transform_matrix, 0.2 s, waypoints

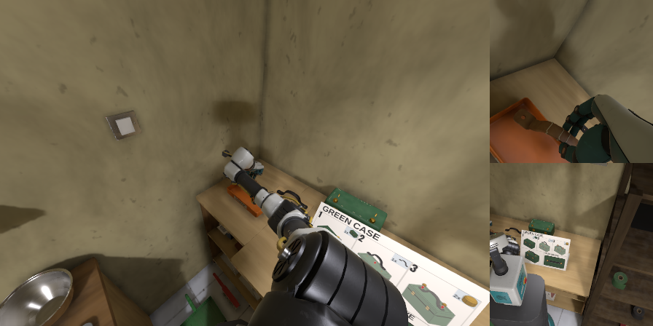R 419 -660 951, 0 0 -100, 7 -100 0, 15, tips 16 30 124, 24 60 125, 7 59 125, -10 43 56, -22 42 51. Base. Head -54 37. Camera 42 -77 1568, 46 -65 -60, -81 -58 0
matrix: 0.998 0.066 0.002 0.419 0.066 -0.998 0.004 -0.660 0.003 -0.004 -1.000 0.951; gripper: 0.015; thumb: 0.016 0.030 0.124; index: 0.024 0.060 0.125; middle: 0.007 0.059 0.125; ring: -0.010 0.043 0.056; little: -0.022 0.042 0.051
base: 0.000 0.000 0.000
head: -0.951 0.641

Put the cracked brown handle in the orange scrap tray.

matrix: 0.996 -0.090 -0.001 0.426 -0.090 -0.996 0.003 -0.645 -0.001 -0.003 -1.000 0.922; gripper: 0.000; thumb: 0.018 0.050 0.117; index: 0.022 0.051 0.122; middle: 0.006 0.048 0.120; little: -0.021 0.041 0.051
